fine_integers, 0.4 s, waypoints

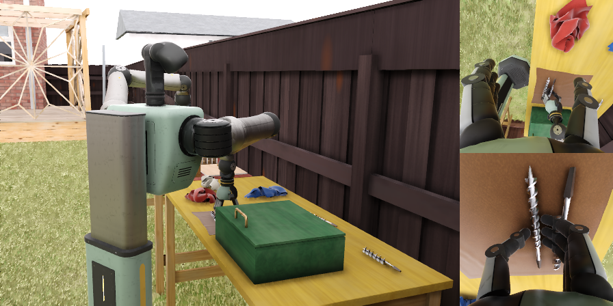R 498 43 19, 1 0 -100, -83 56 -1, 18, tips 0 -19 145, 23 16 147, 0 16 147, -23 17 146. L 536 344 293, -1 0 -100, 87 -50 -1, 126, tips 0 76 145, 23 -74 147, 0 -74 147, -23 -74 147. Base. Camera -923 -1073 634, 78 60 -18, 62 -79 1
49846,4261,1925,-14674,27728,-83,1775,0,-1901,14494,2303,1643,14667,0,1644,14674,-2303,1686,14644,53581,34393,29268,-27142,-15769,141,12610,0,7573,14487,2303,-7403,14656,0,-7403,14656,-2303,-7403,14656,0,0,0

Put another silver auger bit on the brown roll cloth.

49854,4222,4791,-14678,27726,-91,1857,0,-1957,14487,2303,1657,14662,0,1658,14670,-2303,1753,14653,53590,34404,29263,-27145,-15770,142,12610,0,7573,14487,2303,-7403,14656,0,-7403,14656,-2303,-7403,14656,2,12,6
